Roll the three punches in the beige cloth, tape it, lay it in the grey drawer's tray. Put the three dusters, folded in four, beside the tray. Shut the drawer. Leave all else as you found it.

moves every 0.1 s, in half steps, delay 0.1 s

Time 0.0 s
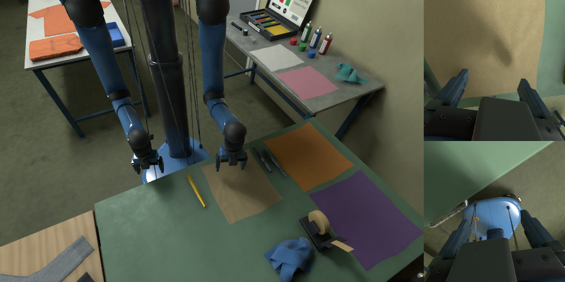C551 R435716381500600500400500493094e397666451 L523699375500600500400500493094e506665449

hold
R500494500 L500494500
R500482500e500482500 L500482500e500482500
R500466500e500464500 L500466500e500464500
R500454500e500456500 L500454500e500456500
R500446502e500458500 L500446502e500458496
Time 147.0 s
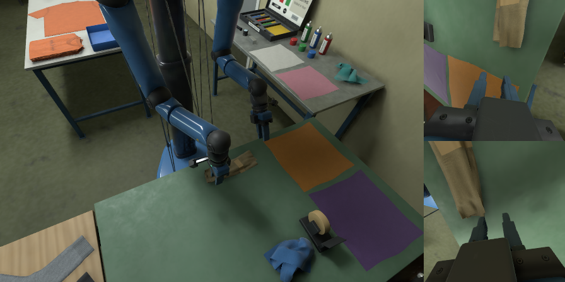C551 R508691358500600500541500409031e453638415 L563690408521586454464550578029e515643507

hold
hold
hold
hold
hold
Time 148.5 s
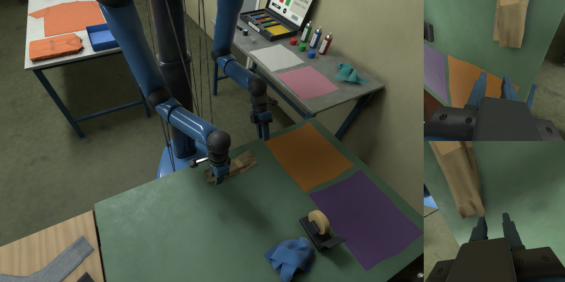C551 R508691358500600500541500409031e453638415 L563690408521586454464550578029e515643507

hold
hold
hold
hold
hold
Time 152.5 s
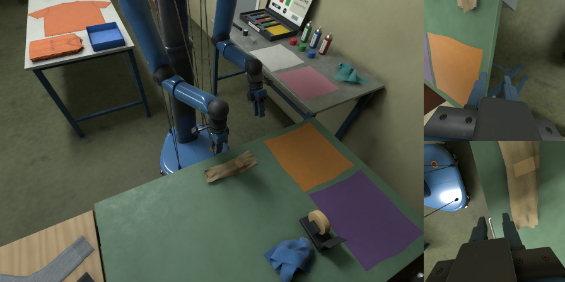C551 R509691395500600500541500409031e454638452 L563690445521586454464550579029e516643544

R467504504489500494503 L500498487506500502500
R448510506485500493500 L499498477509500505500
R431512504480500491506 L497500470513500506500
R424510506478500491500 L498498468515500507500
R425508509478498491509 L497498470515500507500
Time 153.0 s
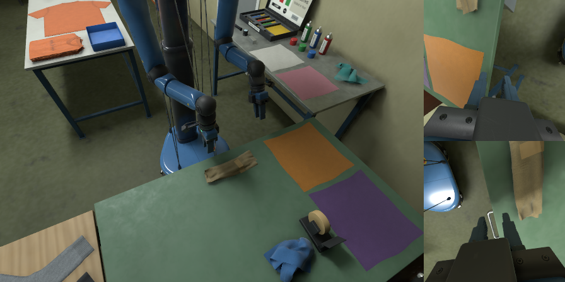C551 R498693396505599489541487410031e443643462 L563690440518590460463544582029e520645536

R427510510476498490500 L499498470515500507500
R430512508477500488500 L499498470515500507500
R442522504477500488500 L499498470515500507500
R458536501474500489500 L499498470513500506500
R467544498472500489500 L500498468513500506500
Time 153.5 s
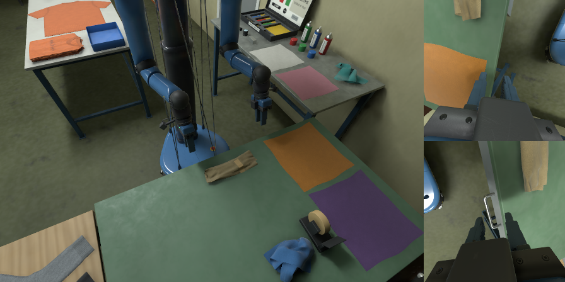C551 R479696398516593468539464415040e425646483 L563689432512596473460529587029e527646521

R472546497471500486500 L500498468515500507500
R474548496471500486500 L499498470515500507500
R473548497471500486500 L497496470513500506500
R473546497471500486500 L497496470513500504500
R473546497473502487500 L499498470515500505500
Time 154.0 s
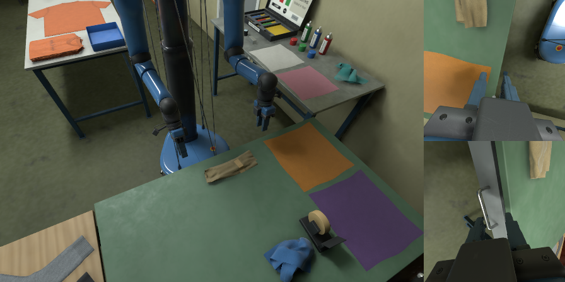C551 R471709397526579444533439428040e417643497 L563689424506599486459516590029e532644506

R478552495474502489500 L499498470515500507500
R486556491476500490500 L499496470513500506500
R494562485480500491500 L499498477511500506500
R502566482485500493500 L499498483507500504500
R503556484489500494500 L501498492504500501500
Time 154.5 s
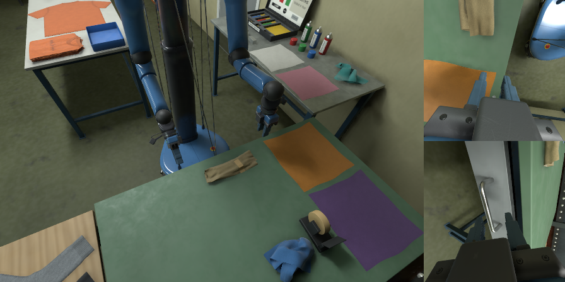C551 R466724395533561428526421445040e419643498 L562688416501600499458502591029e536639492

R501540490492500497500 L501498498
R501520496
hold
hold
hold
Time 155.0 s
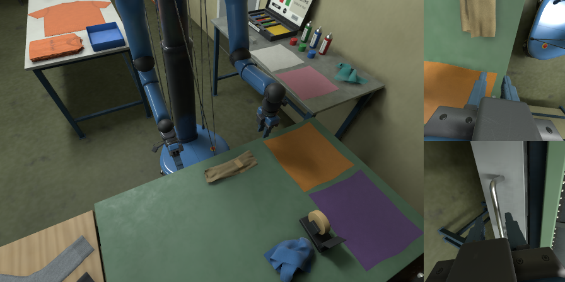C551 R467734393534556425524417449040e423645489 L562688415500600500458500591029e537638490

hold
hold
R502502494496500499497
R504504487491500497492
R509506480487500494500
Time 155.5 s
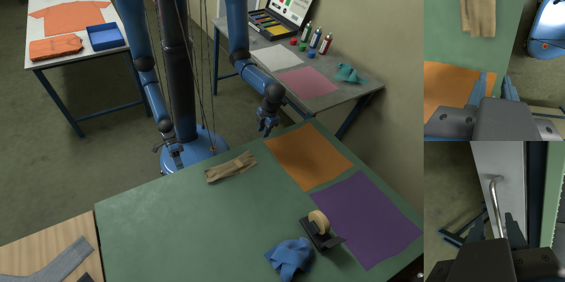C551 R467734392535554423523416451040e423645489 L562688415500600500458500591029e537638490

R511508474487500494500
R511510472493500496500
R511512474
R509512480500500500500
R506508487
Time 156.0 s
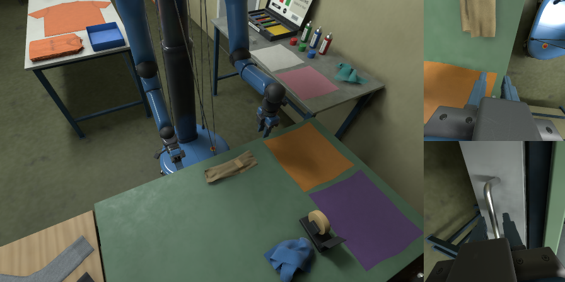C551 R470737385537547420520412457032e428646478 L562688415500600500458500591029e537638490

hold
R501500498
R500500500500500500468
hold
hold
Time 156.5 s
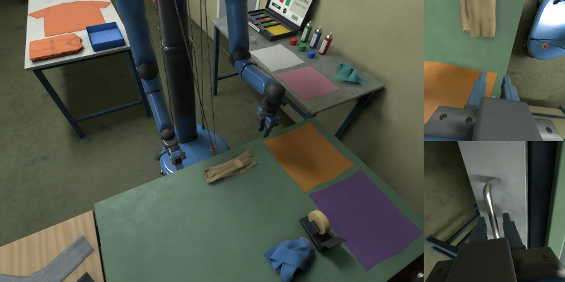C551 R471738384537547420520412457032e430646475 L562688415500600500458500591029e537638490

hold
hold
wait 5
R499500504
R496502507
R494502511
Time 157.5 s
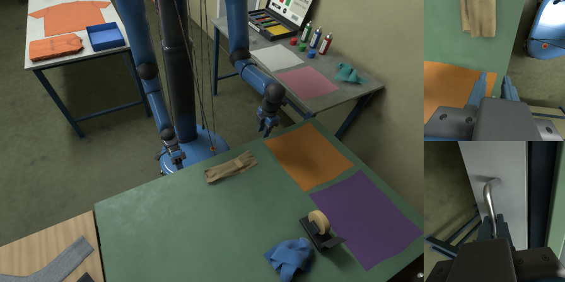C551 R471737384537547420521412458012e430646475 L562688415500600500458500591029e537638490

R493502515
R492502516
R491502520
R487502527
R484502537
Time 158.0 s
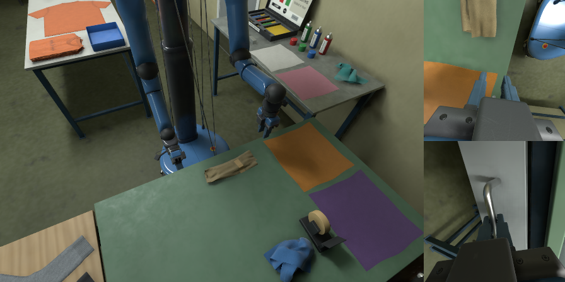C551 R470737384537547420521412458012e429646476 L562688414500600501458500591029e537638490

R477502549
R473502561
R472502560
R477500549
R482500542 L500500500
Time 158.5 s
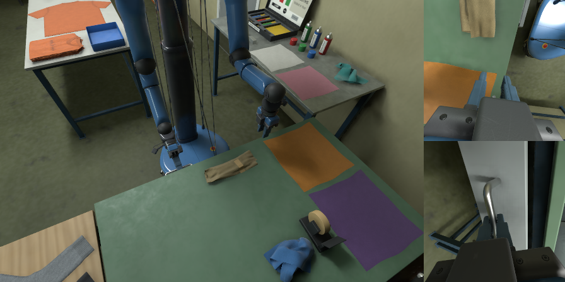C551 R465737395537547420521412458012e425646485 L562688415500600500458500591029e537638490

R483500539
R483500539
R482500542
R480500546
R480500546
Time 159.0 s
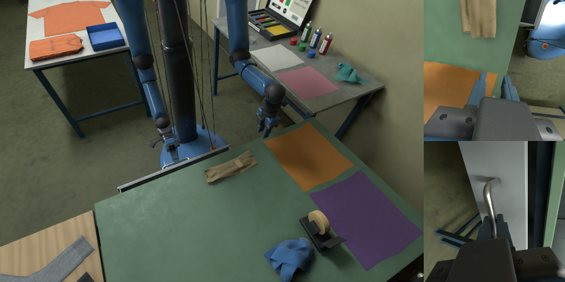C551 R461737405537547420521412458012e421644494 L562688414500600500458500591029e537638490

R483500545
R483500545
R483500545
R484500543
R488500536
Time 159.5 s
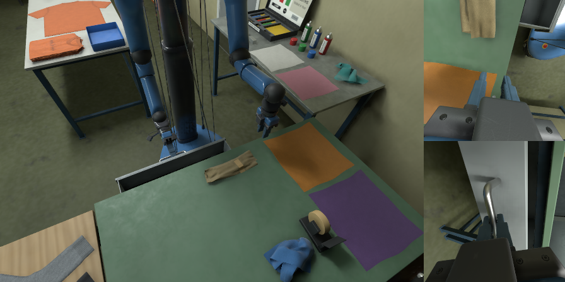C551 R455737415537547420521412458012e418642502 L562688414501600500458500591029e537638490

R492500529
R498500518
R501500511
hold
hold
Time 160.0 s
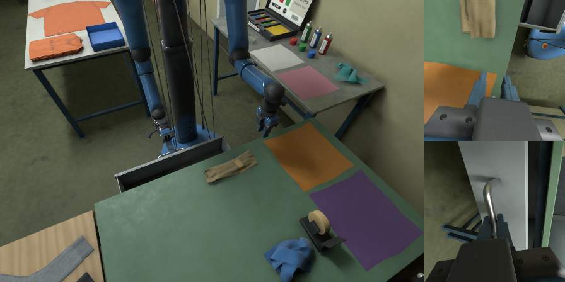C551 R453737419536547420521412458012e417641506 L562688415501600500458500591029e537638490

R498500512
R495500515
R492500518
R491500516
hold
